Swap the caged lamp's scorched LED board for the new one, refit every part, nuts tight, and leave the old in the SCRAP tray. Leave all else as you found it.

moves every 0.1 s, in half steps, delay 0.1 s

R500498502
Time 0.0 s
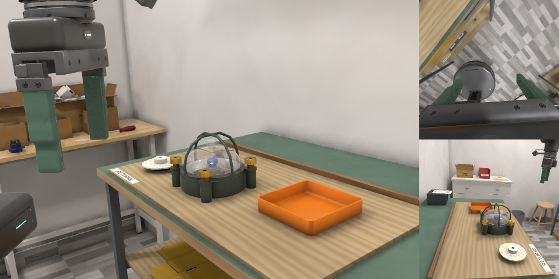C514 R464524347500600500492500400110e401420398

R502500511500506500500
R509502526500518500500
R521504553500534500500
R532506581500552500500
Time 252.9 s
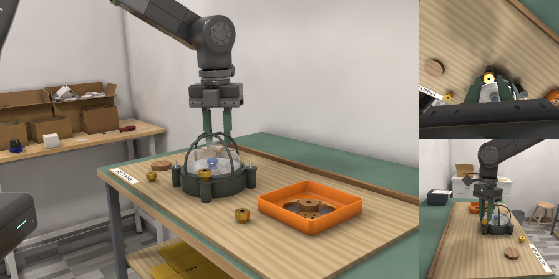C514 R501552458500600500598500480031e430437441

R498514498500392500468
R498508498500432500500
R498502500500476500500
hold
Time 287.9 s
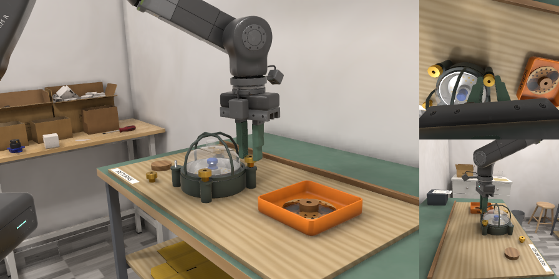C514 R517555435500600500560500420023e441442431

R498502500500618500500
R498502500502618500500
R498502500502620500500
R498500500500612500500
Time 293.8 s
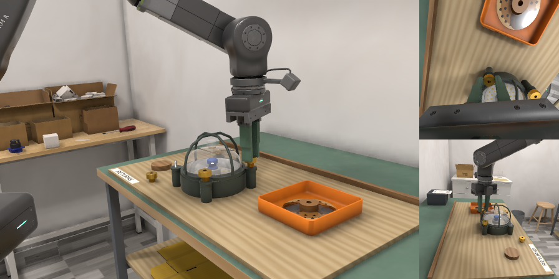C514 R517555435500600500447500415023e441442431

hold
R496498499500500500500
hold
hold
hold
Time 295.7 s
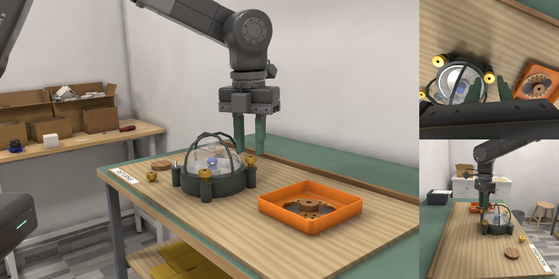C514 R517552435500600500595500467031e440441431

R498498498500390500500
R498498498500390498500
R498500500500390498500
R498500500500390500500
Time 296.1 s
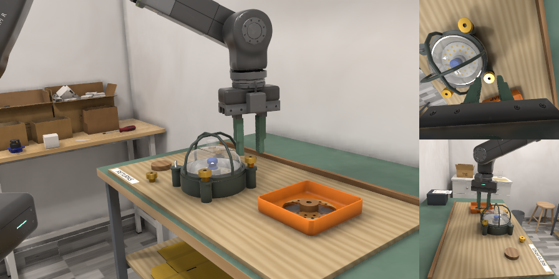C514 R517552435500600500588500548031e440441431

R498502500500390500500
R498506498500390500500
R498512500500390500500
R498514500500398500469
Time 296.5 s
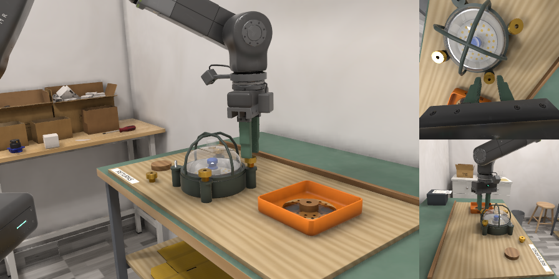C514 R517554435500600500523500597031e441442431

R498508500500436500500
hold
R498500498500496500500
hold
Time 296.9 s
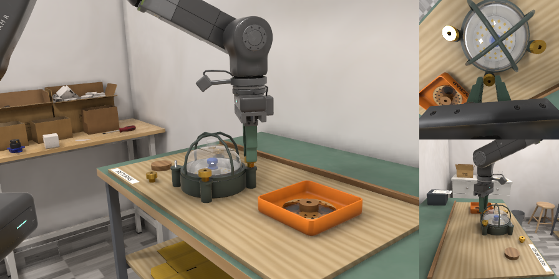C514 R517555435500600500495500600023e442443431

hold
R498500500500508498500
R498500500500548498500
R498500500500588500500
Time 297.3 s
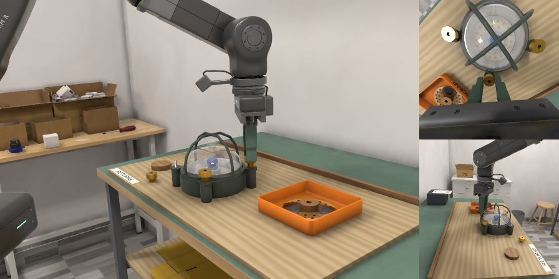C514 R517555435500600500510500600023e441442431

R498500500500606500500
R498500500500610500500
R498500500500610500500
R498500500500610500500
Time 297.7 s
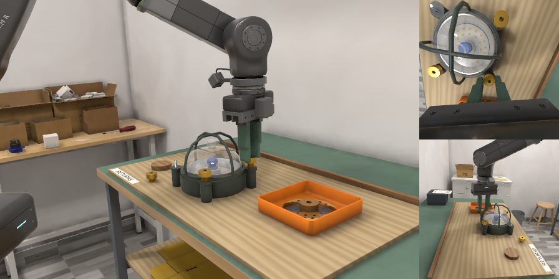C514 R517555435500600500579500561023e441443431

R498500500500610500500
R498500500500610500500
R498500498500612500500
R498500498500612498500
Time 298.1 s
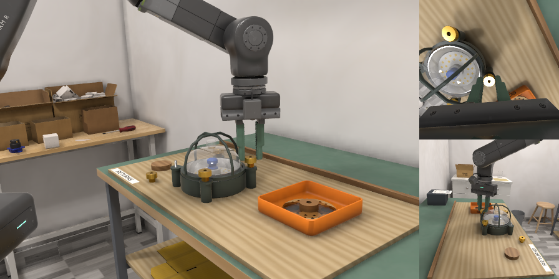C514 R517555435499600500598500483023e442443431

R498500498500610498500
R498500500500610500500
R498500500500612500500
R498500500498612498500
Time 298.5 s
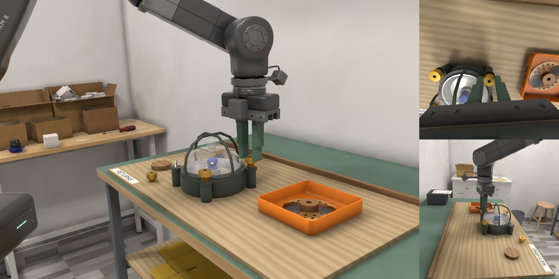C514 R517555435499600500562501422023e442443431

R498500500500610498500
R498500500500610500500
R498500500500610500500
R498500500500602500510
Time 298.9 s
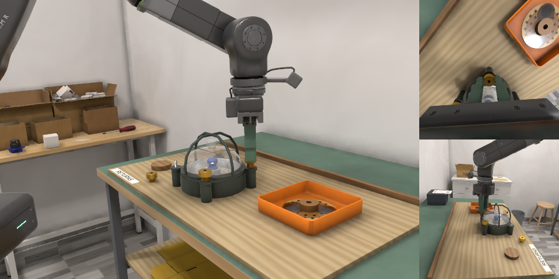C514 R517555435500600500473500404023e441443431

R498500500500564500508
R498500500500524500500
hold
hold
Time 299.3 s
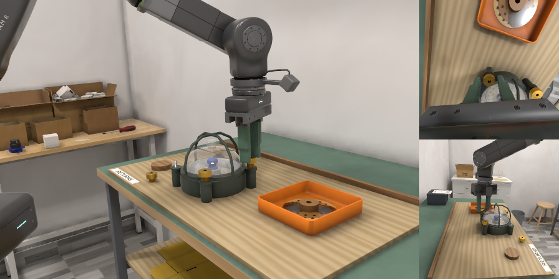C514 R517555435500600500446500416033e442443431

hold
hold
hold
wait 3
R498490498500454500500
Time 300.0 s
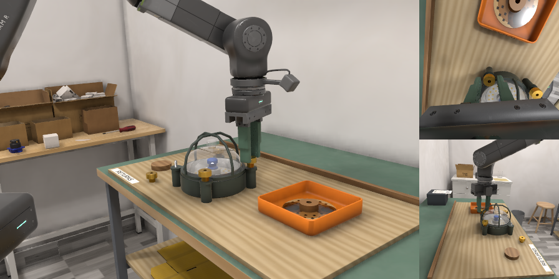C514 R517555435500600500447500415031e442443431

R498484498500406500500
R498484500500390500500
R498488500500390500500
R498492500500390500500
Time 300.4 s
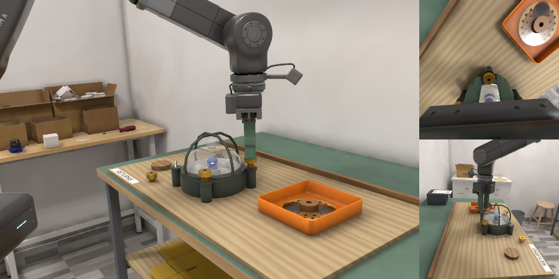C514 R517553435500600500509500400031e440442431

R498496498500390500500
R498498500500390500500
R498498500500390500500
R498498500500390500500
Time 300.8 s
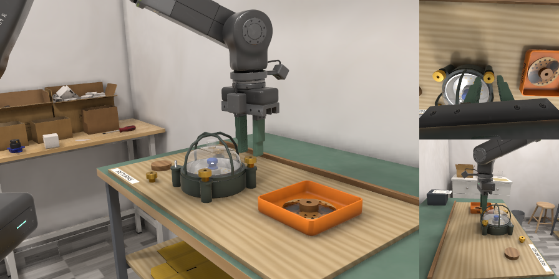C514 R517552435500600500580500440031e440442431

R498498498500390500500
R498498498500390500500
R498498500500390500500
R498498500500390498500
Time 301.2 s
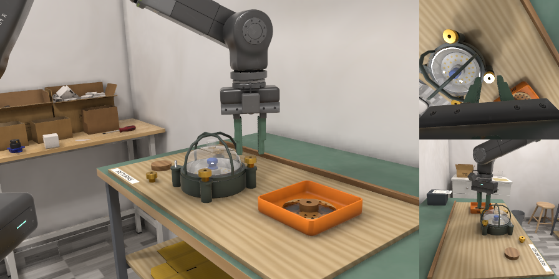C514 R517552435500600500598500519031e440442431

R498500500500390498500
R498502498500390500500
R498506500500390500500
R498512500500390500500
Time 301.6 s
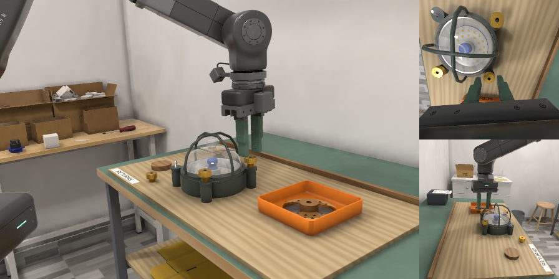C514 R517553435500600500561500579031e440442431

R496514499500398500468
R498510498500436500500
R498502498500476500500
hold
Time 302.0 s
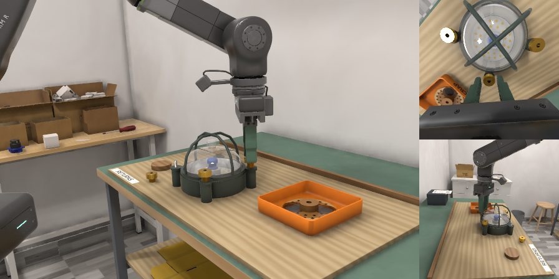C514 R517555435500600500496500600031e442443431

hold
hold
R498498500500508500500
R498498500500548500500
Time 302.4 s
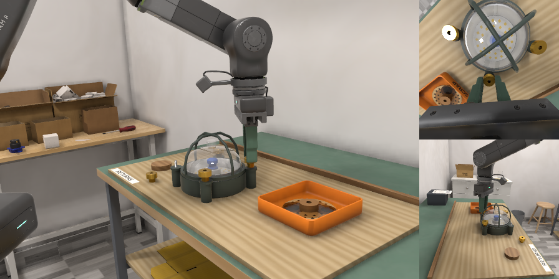C514 R517555435500600500497500600023e442443431

R498498500500588500500
R498498500500606500500
R498498500500610500500
R498498500500610500500
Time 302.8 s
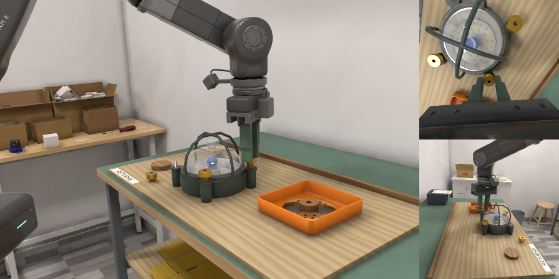C514 R517555435500600500565500576023e442443431

R498498500500610500500
R498498500500610500500
R498498500500610500500
R498498500500612500500
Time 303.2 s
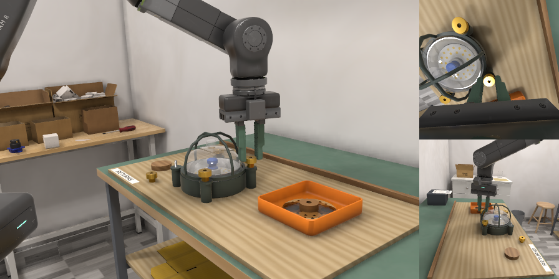C514 R517555435500600500600500504023e442443431

R498498500500612500500
R498498500500610500500
R498498500500610500500
R498498500500610500500
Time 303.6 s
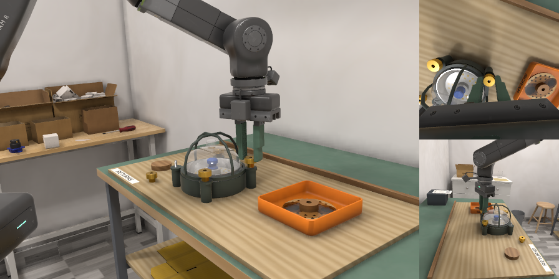C514 R517555435500600500570500428023e442443431

R498498500500610500500
R498498500500610500500
R498498500500612500500
R498498500500612500500
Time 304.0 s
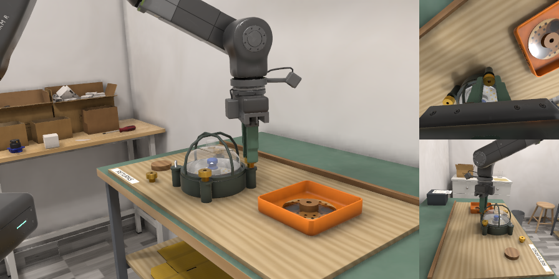C514 R517556435500600500493500400023e442443431

R498498500500602500510
R498498500500564500508
hold
hold
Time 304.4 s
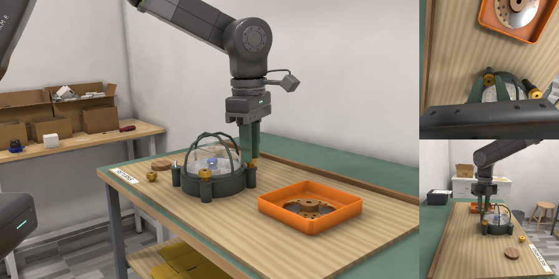C514 R517555435500600500447500415033e442443431

hold
hold
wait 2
R498490498500454500500
R498484498500408500500
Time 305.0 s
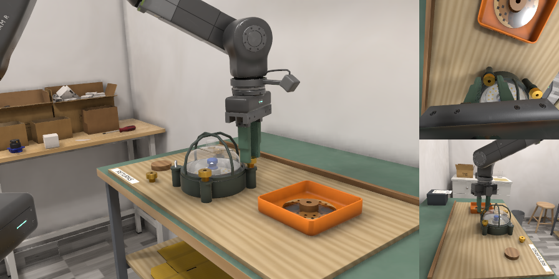C514 R517555435500600500451500413031e441443431

R498484500500392500500
R498488500500390500500
R498492500500390500500
R498496498500390500500
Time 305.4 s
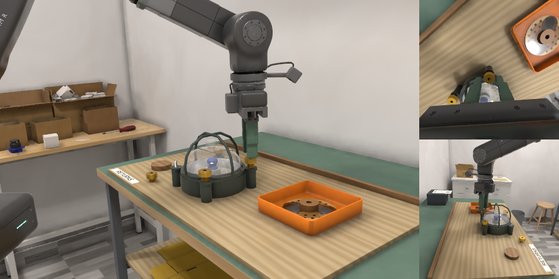C514 R517553435500600500530500405031e440442431

R498498500500390500500
R498498500500390500500
R498498500500390500500
R498498498500390498500
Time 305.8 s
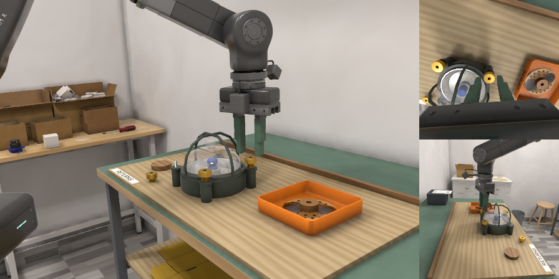C514 R517552435500600500591500458031e440442431

R498498498500390498500
R498498500500390500500
R498500500500390500500
R498500500500390500500
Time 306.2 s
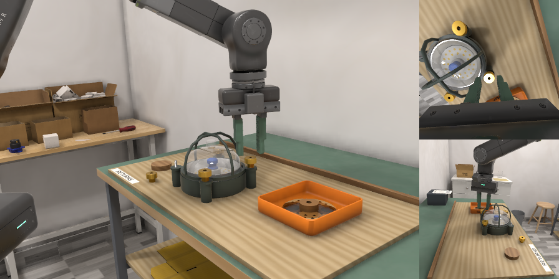C514 R517552435500600500592500539031e440442431

R498502498500390500500
R498506500500390500500
R498512500500390500500
R498514500500396500469
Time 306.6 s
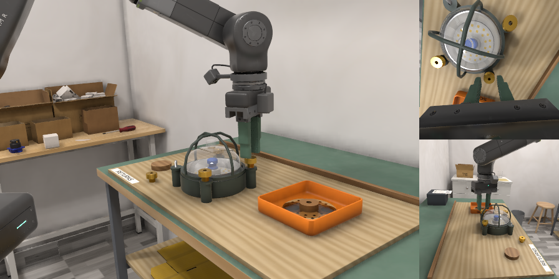C514 R517554435500600500534500594031e441442431

R498508498500436500500
R498502498500478500500
hold
hold
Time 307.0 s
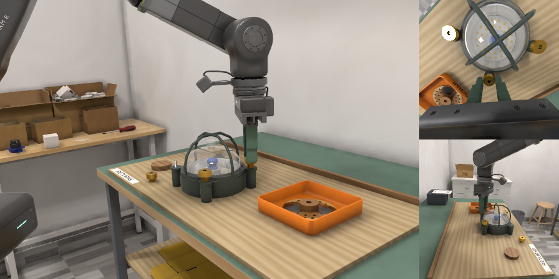C514 R517555435500600500495500600023e442443431

hold
R498498500500508500500
R498498500500546500500
R498500500500588500500
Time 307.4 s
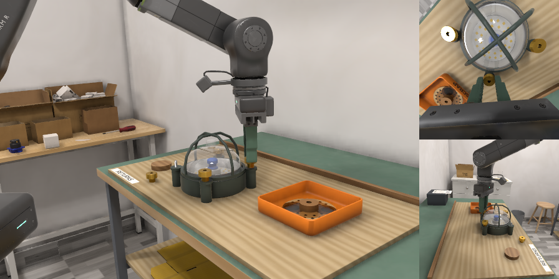C514 R517555435500600500510500600023e442443431

R498500500500606500500
R498500500500610500500
R498500500500610500500
R498500500500610500500
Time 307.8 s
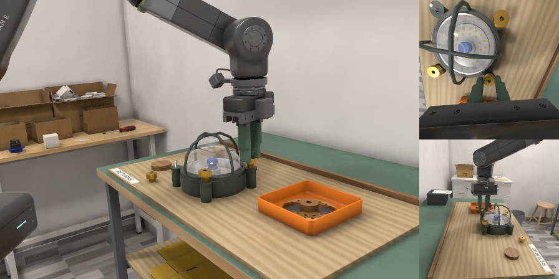C514 R517555435500600500579500561023e442443431

R498500500500610500500
R498500500500610500500
R498500500500612500500
R498500500500612500500
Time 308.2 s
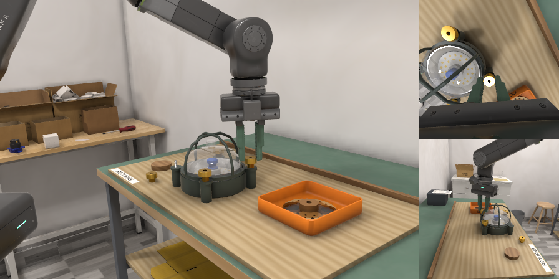C514 R517555435500600500598500482023e442443431

R498500500500610500500
R498500500500610500500
R498500500500610500500
R498500500500610500500
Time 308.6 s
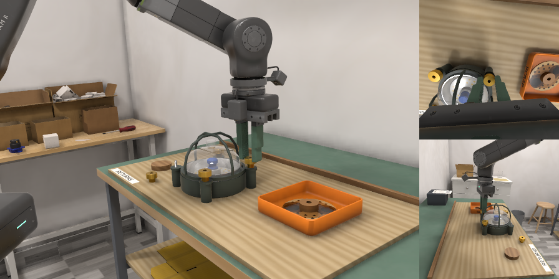C514 R517555435500600500562500421023e442443431

R498500500500610500500
R498500498500610500500
R498500498500610500500
R498500498500604500510
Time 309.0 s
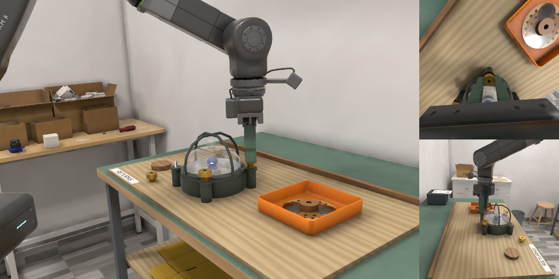C514 R517556435500600500473500404023e442443431

R498498498500566500508
hold
hold
hold
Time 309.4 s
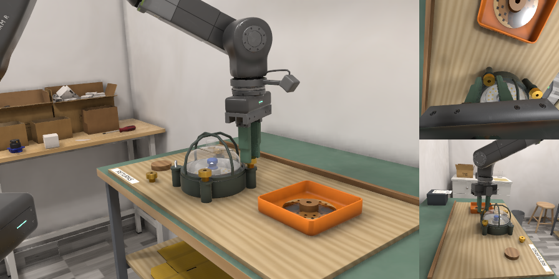C514 R517556435500600500447500415031e442443431

R498498500500500500500
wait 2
R498492500500454500500
R498484500500408500500
R498484500500390500500
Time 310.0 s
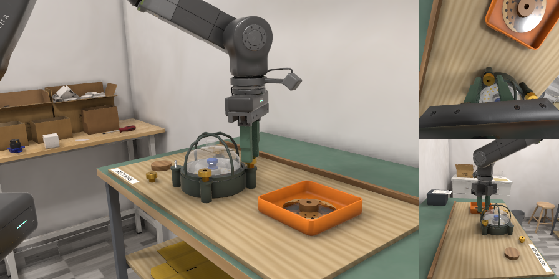C514 R517554435500600500478500402031e441442431

R498488500500390500500
R498494500500390500500
R498496500500390500500
R498498500500390500500
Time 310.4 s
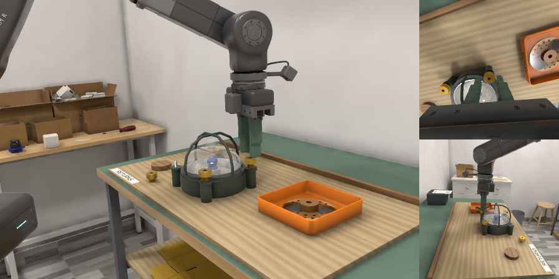C514 R517553435500600500557500418031e440442431

R498498498500390500500
R498498498500390500500
R498498500500390500500
R498498500500390500500
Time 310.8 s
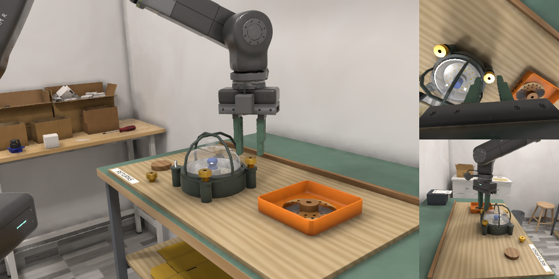C514 R517553435500600500599500487031e440442431

R498498500500390500500
R498498498502390500500
R498500500502390500500
R498504500500390498500
